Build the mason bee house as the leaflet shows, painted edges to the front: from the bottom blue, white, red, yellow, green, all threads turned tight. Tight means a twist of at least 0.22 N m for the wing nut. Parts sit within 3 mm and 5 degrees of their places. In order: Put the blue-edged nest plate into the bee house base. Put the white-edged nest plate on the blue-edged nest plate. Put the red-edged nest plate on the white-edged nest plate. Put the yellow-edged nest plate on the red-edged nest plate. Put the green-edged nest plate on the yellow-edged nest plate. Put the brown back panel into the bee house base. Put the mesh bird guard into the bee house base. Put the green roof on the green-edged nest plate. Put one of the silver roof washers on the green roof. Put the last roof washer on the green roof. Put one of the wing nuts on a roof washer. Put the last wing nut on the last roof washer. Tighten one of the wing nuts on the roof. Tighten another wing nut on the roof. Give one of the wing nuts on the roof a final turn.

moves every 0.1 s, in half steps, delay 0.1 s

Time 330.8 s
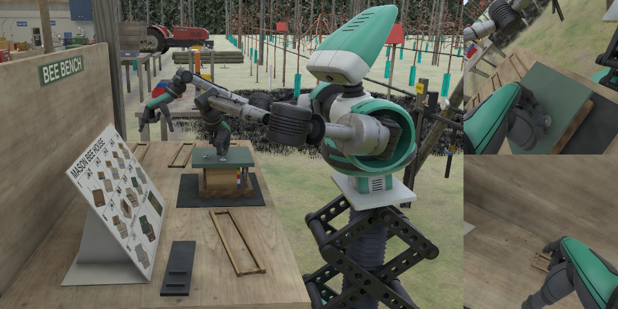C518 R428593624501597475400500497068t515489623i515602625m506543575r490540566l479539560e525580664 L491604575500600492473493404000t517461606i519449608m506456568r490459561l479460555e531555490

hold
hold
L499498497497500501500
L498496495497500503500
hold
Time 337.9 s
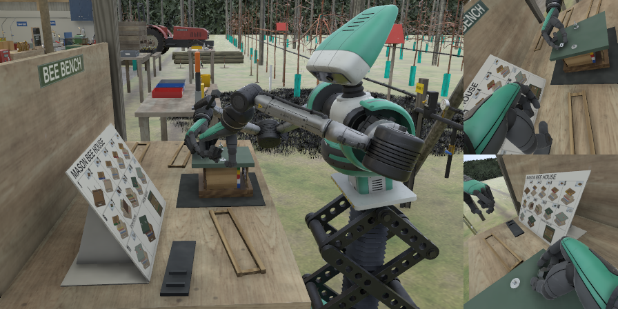C518 R478602578546569445423500436012t515527624i515566626m506543575r490540566l479539560e535607664 L491588508500600500568500427015t517474607i517432608m506456574r491460566l479461560e578560451

hold
Rt500505500i500494500
hold
Ri500494500
Rt500504500i501494500
Ri501494500
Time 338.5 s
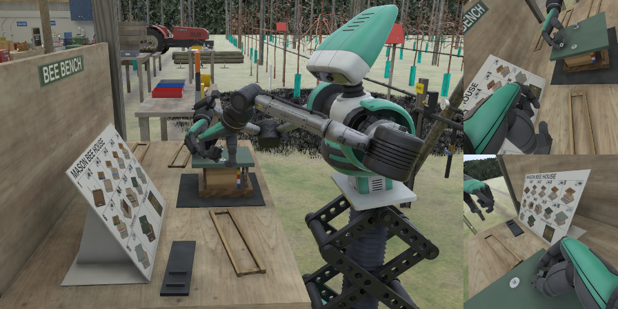C518 R478602578546569445423500436004t515532624i515560626m506543575r490540566l479539560e535607664 L491588508500600500568500427015t517474607i517432608m506456574r491460566l479461560e578560451

Rt500504500i501493499
Rt500503499i500495498m500500499r500500499
Rt501505498i501495498m500500497r500500497l500500498
Rt501504499i501496499l500500497
Rt500499501i500501501m500500501r500500501l500500501
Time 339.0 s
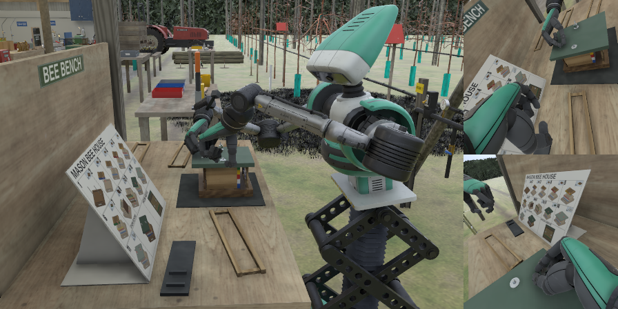C518 R478602578546569445423500436000t515537623i517552624m506544573r490540564l479539559e535607664 L491588508500600500568500427015t517474607i517432608m506456574r491460566l479461560e578560451

Rt500501501i500499501l500500502
Rt500502501
Rt500504500
R500494500t500505500
R500486500t500503500
